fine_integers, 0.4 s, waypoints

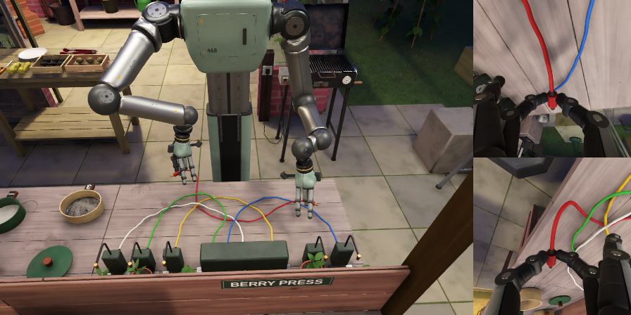R 292 -220 96, 26 -18 -95, 78 62 9, 9, tips 0 -15 144, 23 86 142, 0 12 147, -23 81 144. L 465 300 90, 23 20 -95, -89 43 -13, 9, tips 0 14 144, 23 -78 145, 0 -13 146, -23 -87 141. Base. Camera 1210 1 1037, -73 2 -69, 3 100 -1
29214,-22013,9613,12473,25337,-757,908,0,-1460,14442,2303,8602,14197,0,1218,14674,-2303,8144,14409,46494,29963,8960,-15237,23854,666,908,0,1426,14448,2303,-7795,14496,0,-1252,14585,-2303,-8713,14128,0,0,0

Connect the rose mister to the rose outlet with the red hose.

33958,-9444,9714,7234,27041,663,0,0,965,13265,2303,8791,14102,0,-2489,12376,-2303,8133,14417,48640,29443,9268,-9549,26230,-1164,5,0,-1021,13164,2303,-7784,14504,0,2138,12493,-2303,-8906,14068,-6,0,2
